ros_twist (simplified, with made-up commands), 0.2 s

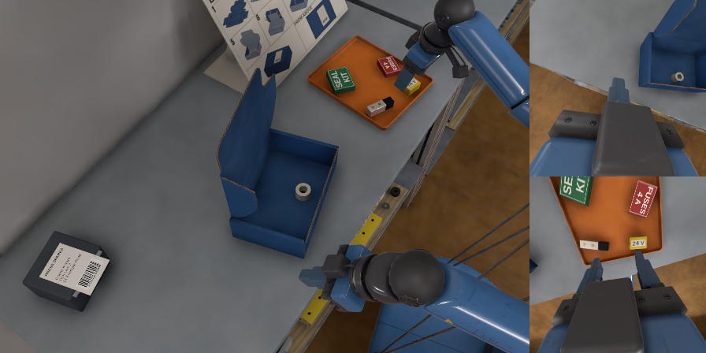R 361 -368 899, 21 -8 -97, -40 -92 -1, 60. L 408 208 962, 69 -3 -72, -2 -100 2, 0. Base. Camera 323 530 1818, 23 -48 -85, -92 -38 -4

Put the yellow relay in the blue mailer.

right_twist: {linear: {x: -0.037, y: -0.152, z: -0.054}, angular: {x: -0.01, y: 0.04, z: -0.28}}
right_gripper: {position: 0.060}
left_twist: {linear: {x: 0.000, y: 0.000, z: 0.000}, angular: {x: 0.00, y: 0.00, z: 0.00}}
left_gripper: {position: 0.000}
cmd_vel: {linear: {x: 0.000, y: 0.000}, angular: {z: 0.00}}
